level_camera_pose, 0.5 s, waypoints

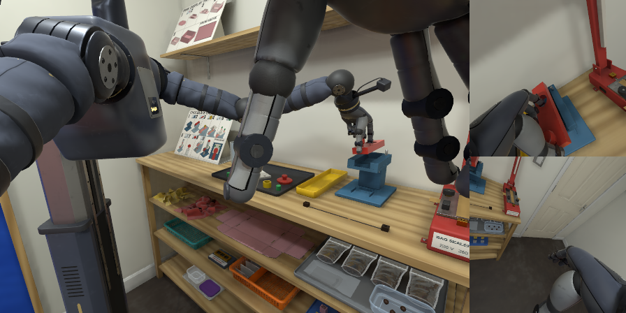R 60 43 121, 0 100 0, 100 0 7, 96, tips 15 -12 123, 21 106 124, 4 106 125, -13 107 122, -28 104 102. L 398 171 725, 10 99 -12, -72 -1 -69, 53, tips 15 -1 125, 15 -93 126, 6 -45 63, -10 -43 56, -22 -42 51. Base. Camera 348, -1 25 97, 100 4 0
R515511280500600500600500507096t500500500i500500500m500500500r500500500l500500500 L600543431510599488428499431053t500500500i500500500m500500500r500500500l500500500 B500500500

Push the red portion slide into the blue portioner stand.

L599550431511599491428501431037t502460495i503542494l501500500
